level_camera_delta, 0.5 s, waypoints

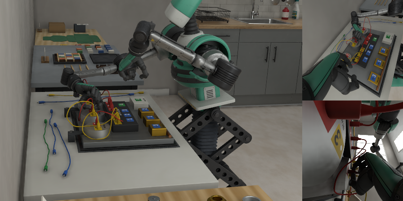R -226 606 1845, 13 57 -81, 98 -18 3, 0, tips 14 37 106, 18 57 109, 7 45 64, -10 42 57, -22 41 52. L -33 419 1644, 38 90 23, 86 -25 -44, 12, tips 18 -28 106, 17 -66 108, 7 -43 74, -10 -41 66, -22 -39 60. Base. Camera 680, 1 29 96, 100 -4 0

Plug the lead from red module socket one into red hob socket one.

R500499501500500500513t503491501i499509498m500499510r500498508l501498508 L500500500500500500501t500500500i500500500m500500500r500500499l500500500 B500500500
